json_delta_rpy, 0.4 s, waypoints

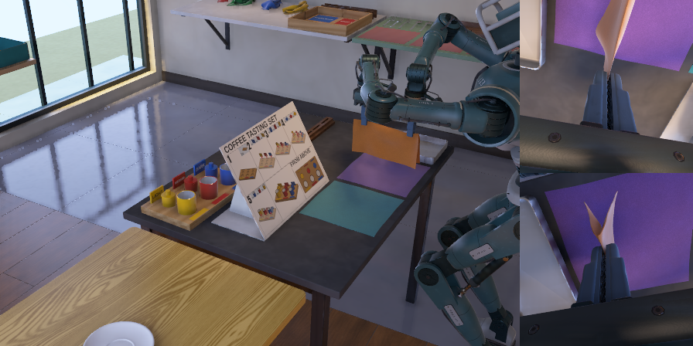R 313 106 160, 0 -1 -100, -1 100 -1, 2. L 482 100 161, -2 1 -100, -1 100 1, 2. Base. Camera -267 1966 1007, 47 -74 -47, -84 -54 0

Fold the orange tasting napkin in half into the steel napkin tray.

{"right": {"position": {"x": -0.2, "y": -0.1, "z": 0.1}, "rotation": {"roll": 0.0, "pitch": -0.6, "yaw": -0.1}, "grip": 0.04}, "left": {"position": {"x": -0.8, "y": 0.2, "z": 0.3}, "grip": 0.04}, "base": {"forward": 0.6, "left": -17.8, "turn_left": 0.0}}
